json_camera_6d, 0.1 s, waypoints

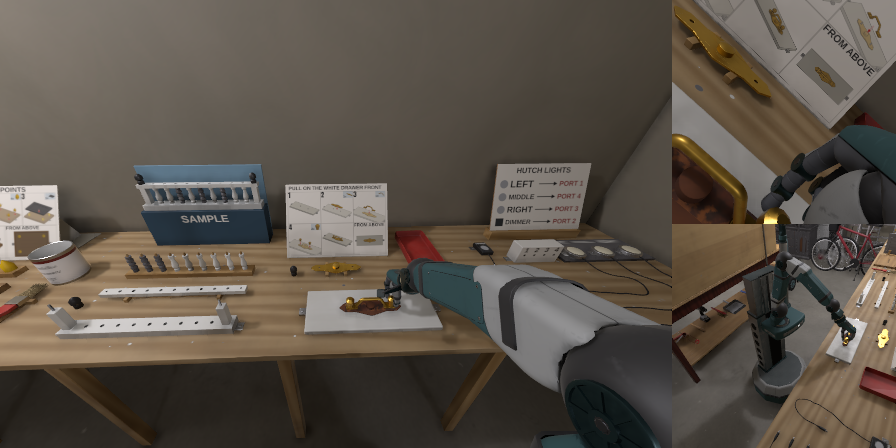R 170 228 683, 0 85 52, -1 -52 85, 6, tips 6 31 125, 24 62 125, 6 44 70. Base. Head 12 31. Camera 1453, 0 -86 -52
{"arm": {"position": [0.170, 0.228, 0.683], "rotation": [-1.000, 0.007, -0.013, -0.015, -0.520, 0.854], "gripper": 0.006, "thumb": [0.006, 0.031, 0.125], "index": [0.024, 0.062, 0.125], "middle": [0.006, 0.044, 0.070]}, "base": [0.000, 0.000, 0.000], "head": [0.201, 0.544]}

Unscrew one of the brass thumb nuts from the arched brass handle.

{"arm": {"position": [0.171, 0.228, 0.684], "rotation": [-1.000, 0.006, -0.011, -0.013, -0.522, 0.853], "gripper": 0.000, "thumb": [0.008, 0.046, 0.122], "index": [0.023, 0.049, 0.121], "middle": [0.006, 0.044, 0.069]}, "base": [0.000, 0.000, 0.000], "head": [0.201, 0.544]}
